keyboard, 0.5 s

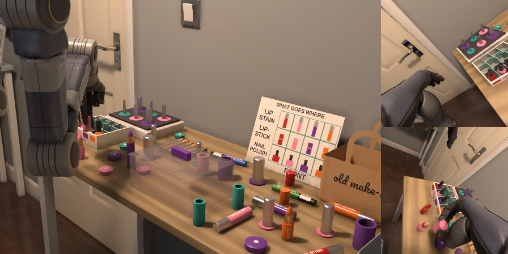R -288 411 1235, 1 100 0, -11 0 99, 17, tips 15 30 124, 24 61 125, 6 62 125, -10 42 56, -22 41 51. L -493 347 1492, 0 100 0, -70 0 -72, 96, tips 15 12 123, 21 -106 124, 4 -106 125, -13 -107 122, -28 -104 102. Base. Camera 539, 1 33 94, 100 -2 0

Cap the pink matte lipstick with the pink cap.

R> a22 f2 w4 x15
